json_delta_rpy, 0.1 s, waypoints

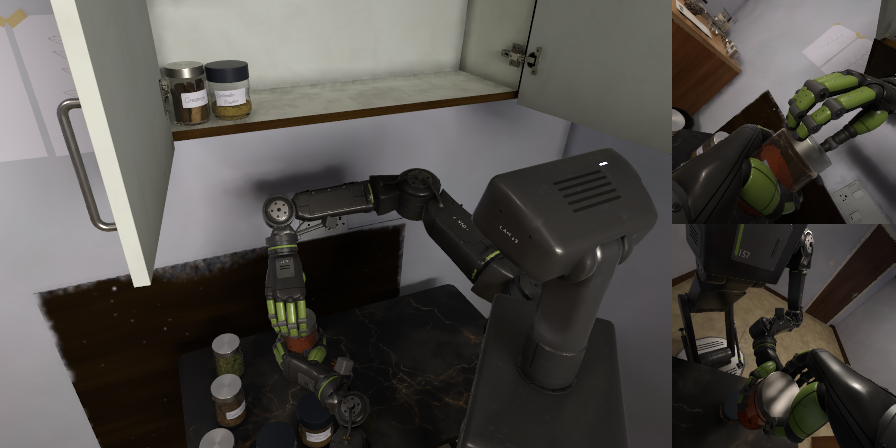R 460 -153 353, -8 -2 -100, -50 87 2, 64, tips 14 9 124, 20 87 125, 4 88 125, -12 81 122, -28 83 109. L 468 -173 289, 43 -90 1, -90 -43 1, 51, tips 17 -13 123, 20 -80 124, 3 -77 125, -12 -80 122, -29 -96 107. Camera 102 461 1000, 35 -78 -51, -91 -41 0

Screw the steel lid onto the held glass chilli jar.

{"right": {"position": {"x": -0.9, "y": 1.8, "z": 0.0}, "rotation": {"roll": -1.5, "pitch": -1.6, "yaw": -37.8}, "grip": 0.51, "thumb": {"thumb_x": 3.1, "thumb_y": 44.4, "thumb_z": -11.8}, "index": {"index_x": 0.2, "index_y": -27.3, "index_z": -3.1}, "middle": {"middle_x": -0.1, "middle_y": -15.2, "middle_z": -2.3}, "ring": {"ring_x": 1.0, "ring_y": -5.0, "ring_z": -0.5}, "little": {"little_x": 0.0, "little_y": -0.2, "little_z": 0.0}}, "left": {"position": {"x": -0.7, "y": 0.1, "z": 1.6}, "rotation": {"roll": 0.3, "pitch": 0.1, "yaw": 0.1}, "grip": 0.37, "thumb": {"thumb_x": 2.6, "thumb_y": -43.8, "thumb_z": -12.6}, "index": {"index_x": 0.3, "index_y": 23.3, "index_z": -3.9}, "middle": {"middle_x": 0.7, "middle_y": 14.1, "middle_z": -3.7}, "ring": {"ring_x": 0.2, "ring_y": 4.8, "ring_z": -0.9}, "little": {"little_x": 1.0, "little_y": 2.0, "little_z": 0.9}}}
